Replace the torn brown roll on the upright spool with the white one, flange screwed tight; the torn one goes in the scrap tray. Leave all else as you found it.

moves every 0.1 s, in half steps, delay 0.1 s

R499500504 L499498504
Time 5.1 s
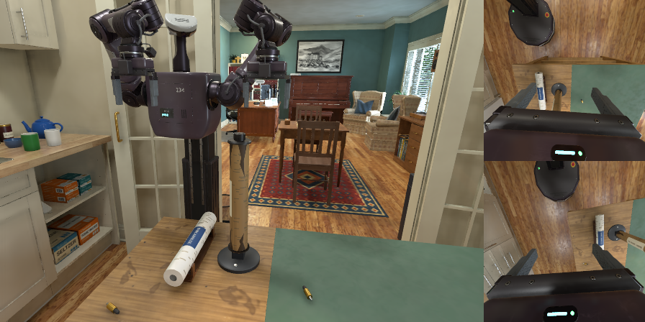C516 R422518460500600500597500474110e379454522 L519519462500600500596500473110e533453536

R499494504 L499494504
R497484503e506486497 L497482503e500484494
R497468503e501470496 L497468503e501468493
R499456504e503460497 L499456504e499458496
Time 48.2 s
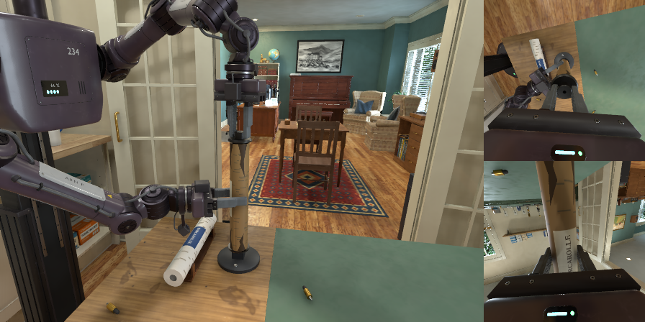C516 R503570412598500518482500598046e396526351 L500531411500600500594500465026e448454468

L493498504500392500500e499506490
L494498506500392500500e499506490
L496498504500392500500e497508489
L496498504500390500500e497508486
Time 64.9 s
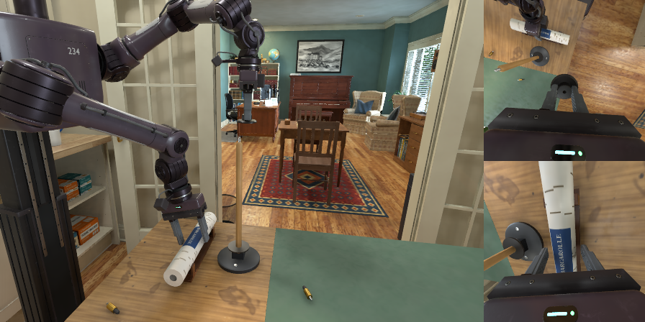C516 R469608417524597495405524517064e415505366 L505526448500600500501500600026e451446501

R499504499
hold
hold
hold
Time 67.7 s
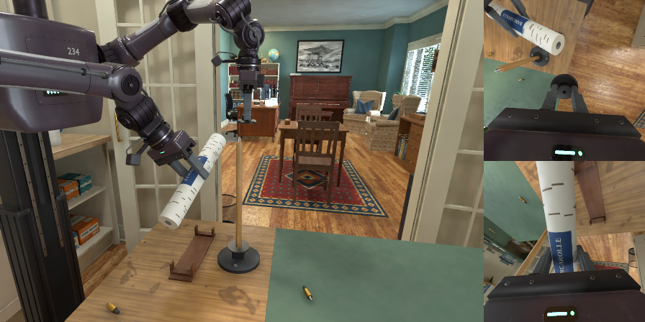C516 R474557415558577525426538555047e395492335 L505526448500600500501500600026e451446501

R509416494527514479500e456496473
R509416494524516479500
R509414494524516479500
R509412494527516479500
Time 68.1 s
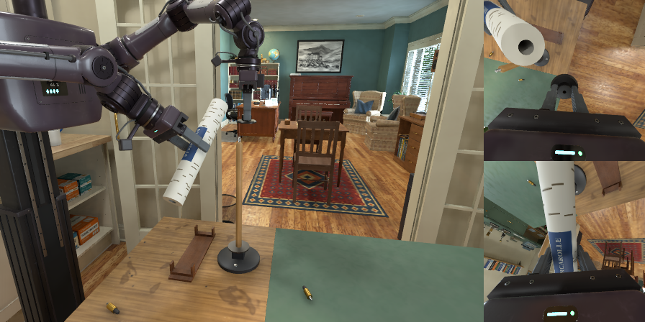C516 R477538413573561531439536571047e386491329 L505526448500600500501500600026e451446501

R507414493527514479500
R507412493527514479500e472498486
R506412492527516479500e477496491
R506412492526516477500e482500496
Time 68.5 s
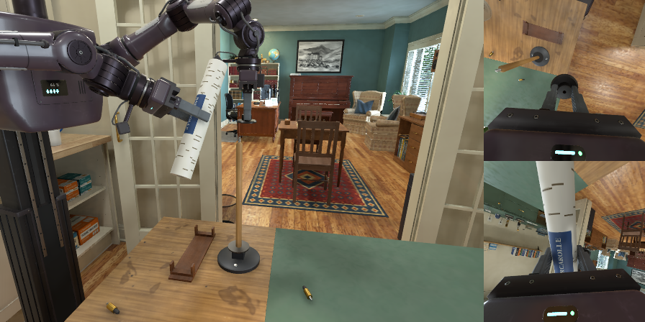C516 R479519411585542533453528584047e378491325 L505525448500600500501500600026e451446501

R507414493526516477500e487502493
R509416492527516479500e493502496
R517420494527514479500e504506504
R534428497524514479500e523512509
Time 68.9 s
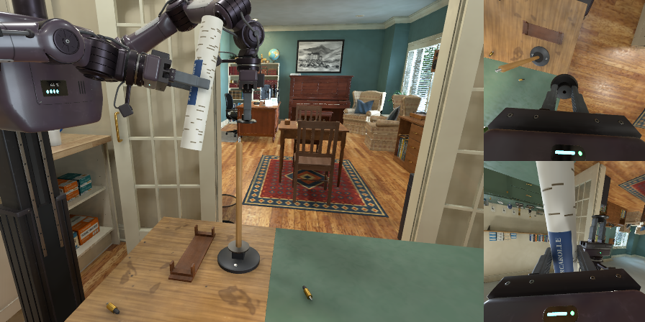C516 R481500409594521528468516594047e375490323 L505525448500600500501500600026e451446501

R557450503523514480500e544518519
R578474510521512482500e562522531
R579492515516510487500
R561500513509506492500
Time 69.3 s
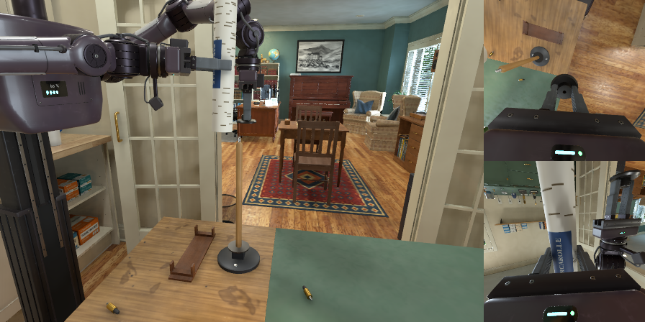C516 R496492410598504521479503598047e383494327 L505526448500600500501500600026e451447501

R534502509506504494500
hold
hold
hold
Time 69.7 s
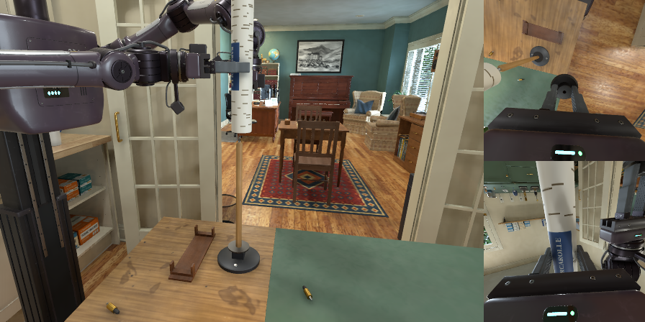C516 R503492412598500518482500598047e390496332 L505526448500600500501500600026e451447501

hold
hold
R500498503
R499498504
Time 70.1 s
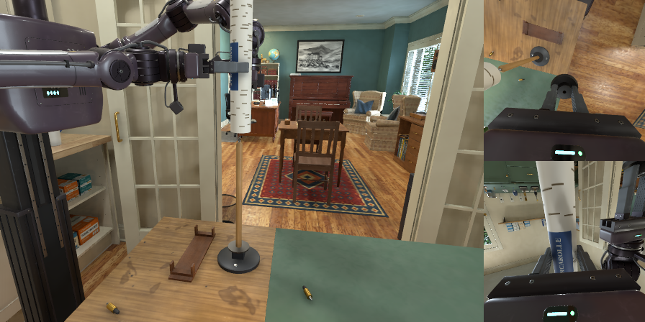C516 R503492411598500518482500598047e390496332 L505526448500600500501500600026e451447501

R497498503
hold
hold
hold
R494510503
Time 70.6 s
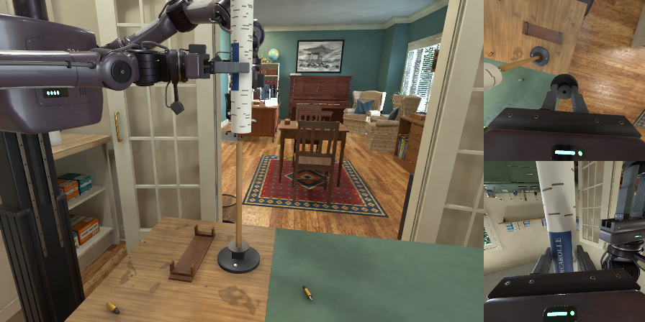C516 R503492412598500518482500598047e391496332 L505525448500600500501500600026e451447501

R493524504500498500500
R494530503
R496530501500500500500
R496540501e503512506
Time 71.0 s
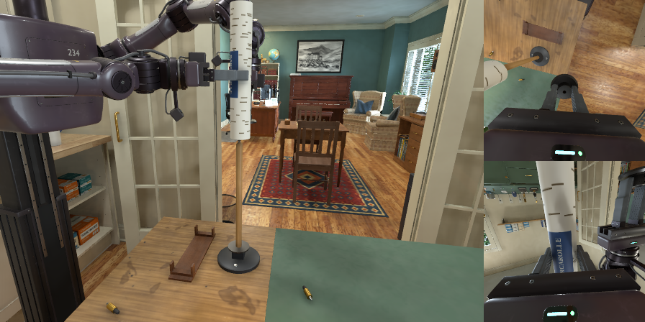C516 R503497412598500519481500598047e390498332 L505526448500600500501500600026e451447501

R497548500e504512507
R497566500e503524508
R496584501e504536513
R497594500e508538517
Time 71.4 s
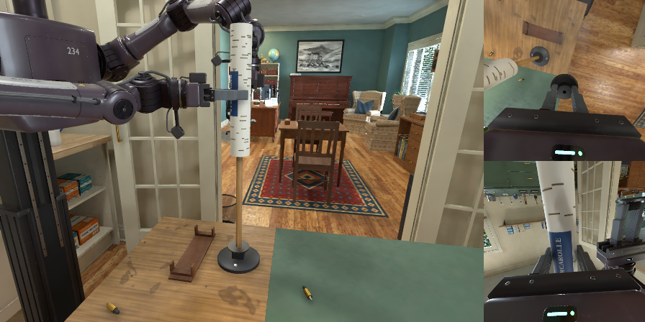C516 R502509412598501519481500598047e390502334 L505526448500600500501500600026e451446501

R496596501e508540520
R496596501e510542524
R496596501
R496598501
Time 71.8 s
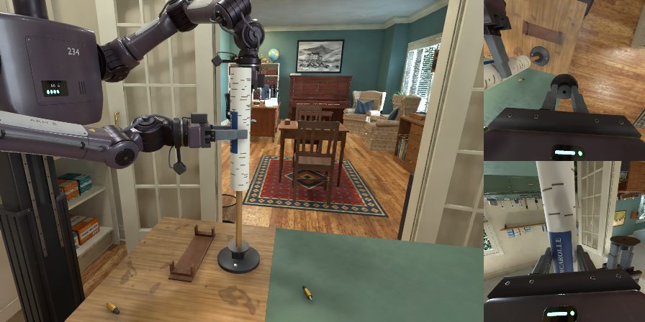C516 R503531412598500519481500598047e392511337 L505525448500600500501500600026e451446501

R496598501e507544530
R497596500e508542534
R497592500e505544537
R497580500e503538534
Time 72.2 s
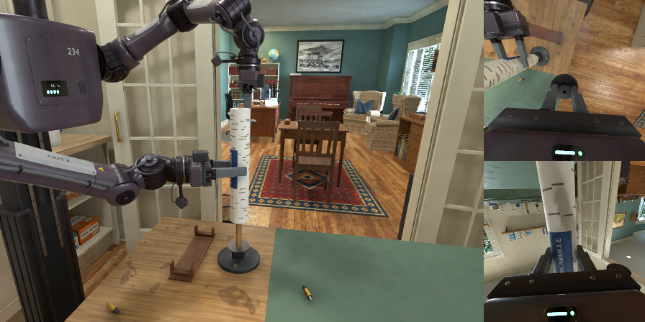C516 R503553412598500519481500598047e393521344 L505525448500600500501500600026e451447501

R497564500e501532530
R496544501e503522523
R496526501
R497510500
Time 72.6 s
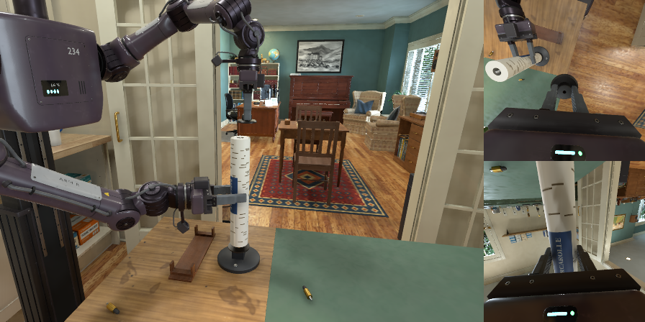C516 R502569412598500519481500598047e393528350 L505526448500600500501500600026e451446501

hold
R497498500
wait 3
R496496499
hold
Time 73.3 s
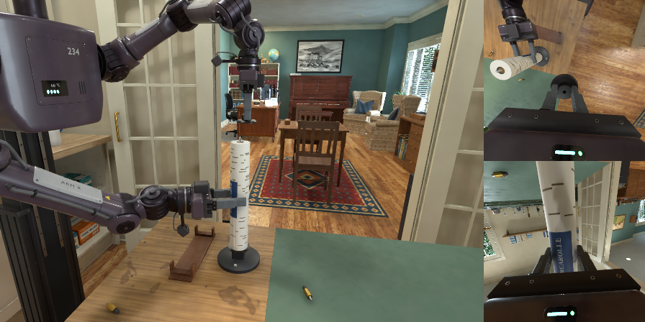C516 R502570412598501519481500598047e393529351 L505526448500600500501500600026e451446501

hold
hold
R497496500500500500518
hold
hold
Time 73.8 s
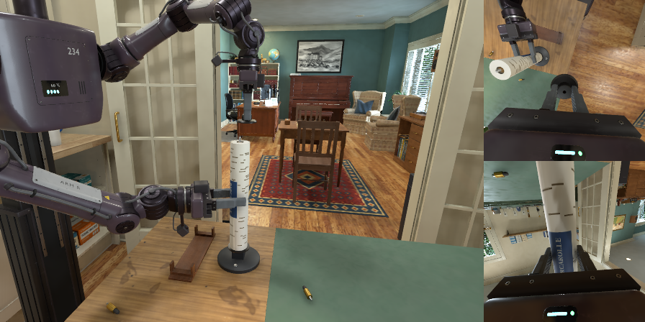C516 R502570412598501519481500598047e393529351 L505526448500600500501500600026e451446501

hold
hold
hold
hold
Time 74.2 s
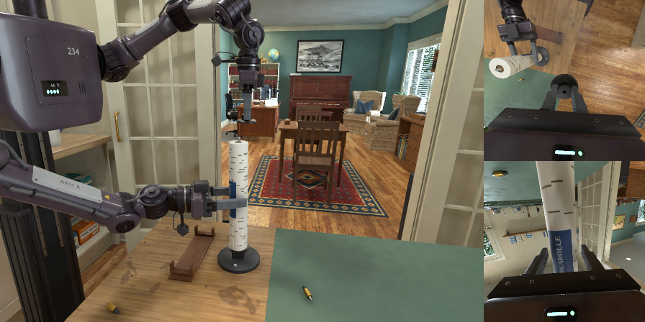C516 R502570412598501519481500598065e393529351 L505525448500600500501500600026e451446501

hold
R484498499 L494498489
R462496493 L492498469
R436494487 L488496445
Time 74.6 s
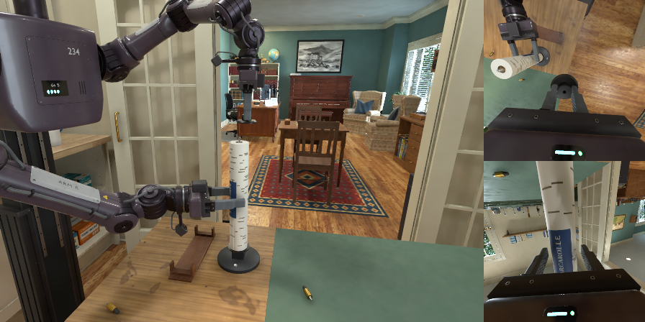C516 R500570412598501519481500598065e392529350 L505525447500600500501500600026e451447500

R417492484e463492463 L485496425
R405490481e459490462 L483496412
R405490481e458492463 L483496407
R418492485e462494470 L485498411
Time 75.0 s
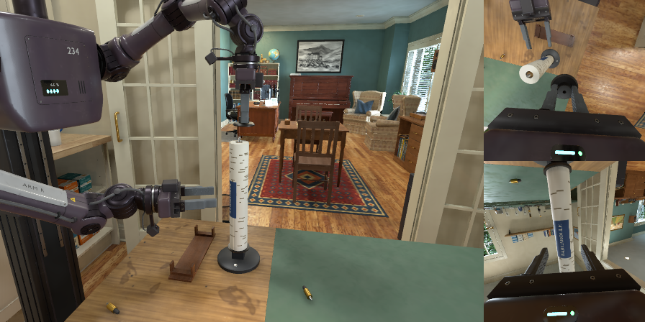C516 R482568408598501519481500598065e384527342 L502525429499600500501500600026e451448487

R439492490 L486498418
R462494496 L489504435499500499500
R483498500 L492516460
L496518484
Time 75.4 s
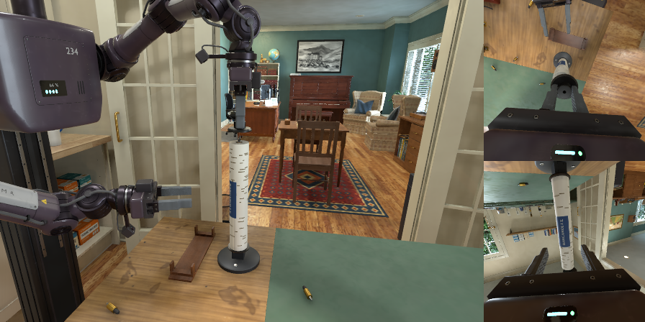C516 R470567406598501519481500598065e377527337 L500526412500600500501500600026e447452468

hold
hold
hold
hold
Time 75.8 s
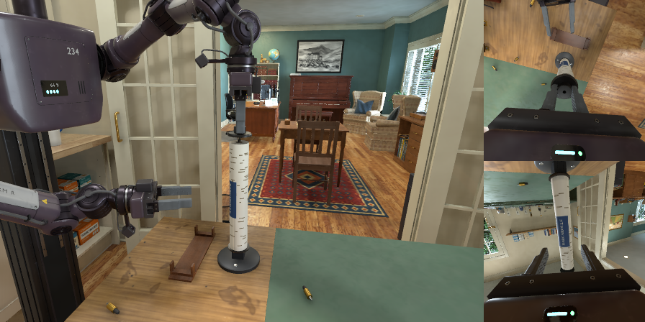C516 R470567406598501519481500598065e376527337 L500528411500600500501500600026e447454466

hold
R499500501
R499500504 L497500506
hold
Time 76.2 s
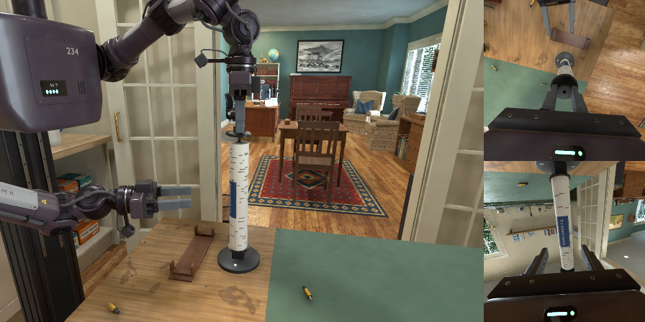C516 R470567406598501519481500598065e376527337 L500528410500600500501500600026e447454466

hold
hold
L496500504500498500500
L496502507500488500500
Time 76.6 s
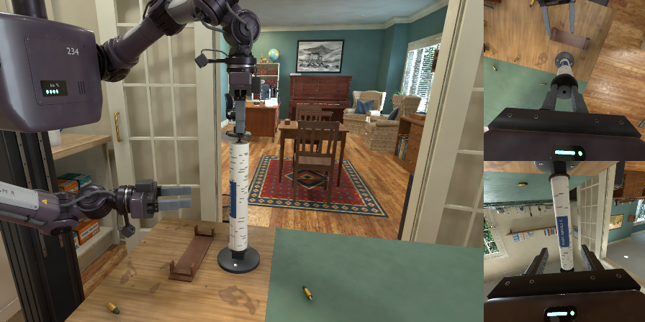C516 R470567406598501519481500598065e376527337 L500528411500600500501500600026e447454466

L494504508500480500500
L496506507500486500500
L497508506500494500500
L496508504
